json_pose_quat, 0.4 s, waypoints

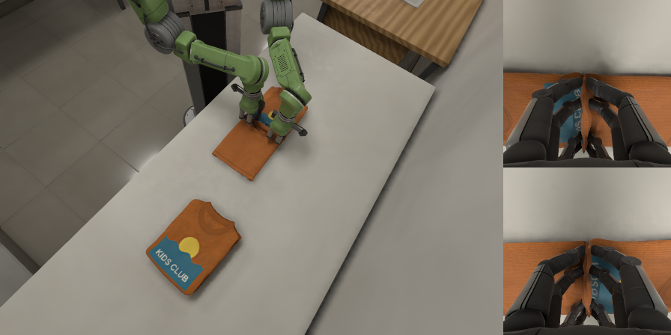R 325 66 819, 4 3 -100, -59 80 0, 3, tips 18 -7 146, 18 12 146, -18 9 147, -18 -10 147. L 430 139 819, -4 -3 -100, 59 -81 0, 2, tips 19 4 147, 18 -14 146, -18 -11 147, -18 8 146. Base. Camera 810 -150 1622, -33 18 -93, 30 95 8
{"right": {"position": [0.325, 0.066, 0.819], "rotation": [0.025, -0.313, 0.949, 0.010], "gripper": 0.003, "thumb": [0.018, -0.007, 0.146], "index": [0.018, 0.012, 0.146], "middle": [-0.018, 0.009, 0.147], "ring": [-0.018, -0.010, 0.147]}, "left": {"position": [0.430, 0.139, 0.819], "rotation": [0.009, 0.951, 0.308, -0.022], "gripper": 0.002, "thumb": [0.019, 0.004, 0.147], "index": [0.018, -0.014, 0.146], "middle": [-0.018, -0.011, 0.147], "ring": [-0.018, 0.008, 0.146]}, "base": [0.000, 0.000, 0.000]}

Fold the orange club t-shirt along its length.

{"right": {"position": [0.325, 0.066, 0.827], "rotation": [0.024, -0.313, 0.949, 0.009], "gripper": 0.000, "thumb": [0.018, 0.019, 0.131], "index": [0.018, -0.025, 0.123], "middle": [-0.018, -0.031, 0.120], "ring": [-0.018, 0.028, 0.121]}, "left": {"position": [0.430, 0.140, 0.826], "rotation": [0.008, 0.951, 0.308, -0.023], "gripper": 0.000, "thumb": [0.019, -0.023, 0.129], "index": [0.018, 0.025, 0.123], "middle": [-0.018, 0.028, 0.121], "ring": [-0.018, -0.031, 0.121]}}
